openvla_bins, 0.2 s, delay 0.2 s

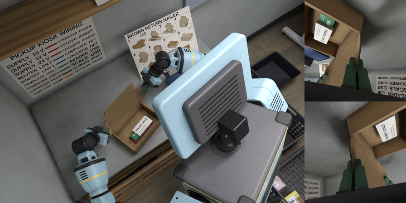R -54 -55 1362, -50 70 51, 53 71 -46, 2. L -226 140 1261, 28 -19 94, -94 -23 24, 2. Base. Camera 2134, -6 -47 -88

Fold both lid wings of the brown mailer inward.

129 132 125 132 150 167 0 133 127 128 123 106 89 1 128 128 128
